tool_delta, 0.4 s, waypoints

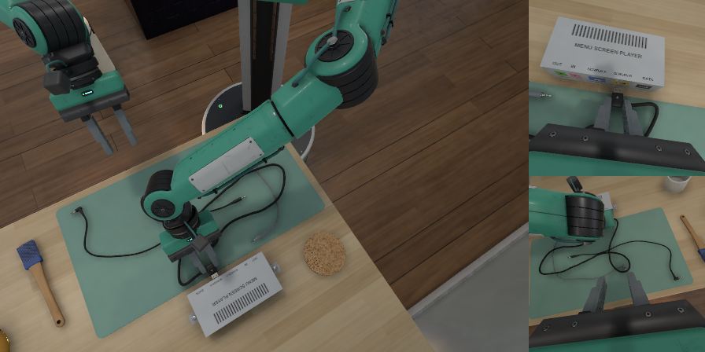R -257 510 273, 26 81 -52, -90 0 -44, 36. L -98 686 68, 29 82 -50, -87 0 -49, 19. Camera 706, 4 93 38, 100 -4 0

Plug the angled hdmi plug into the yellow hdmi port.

R500500500 L499501497500500500481
